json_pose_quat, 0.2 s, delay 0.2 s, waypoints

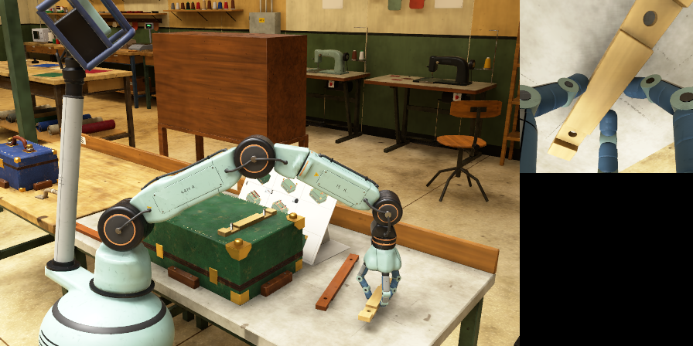R 368 -514 46, 0 0 -100, 20 -98 0, 35, tips 0 -27 147, 20 14 145, -20 14 145. Base. Camera -729 -1068 774, 71 63 -31, 66 -75 -1
{"arm": {"position": [0.368, -0.514, 0.046], "rotation": [0.002, -0.995, -0.102, 0.002], "gripper": 0.035, "thumb": [0.000, -0.027, 0.147], "index": [0.020, 0.014, 0.145], "middle": [-0.020, 0.014, 0.145]}, "base": [0.000, 0.000, 0.000]}

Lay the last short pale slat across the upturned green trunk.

{"arm": {"position": [0.364, -0.456, 0.122], "rotation": [-0.002, -0.995, -0.099, -0.003], "gripper": 0.020, "thumb": [0.000, -0.016, 0.144], "index": [0.017, 0.008, 0.143], "middle": [-0.016, 0.007, 0.143]}}
